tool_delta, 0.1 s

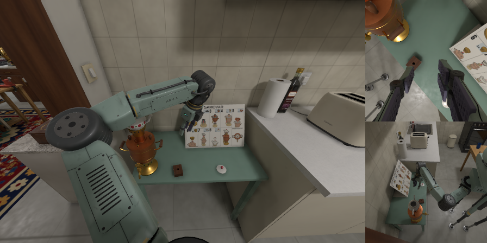R 12 366 464, -23 96 18, 62 0 79, 42. Base. Camera 648, 0 57 82, 100 0 0

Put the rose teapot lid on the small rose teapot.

R454522518494502517500 B500500500
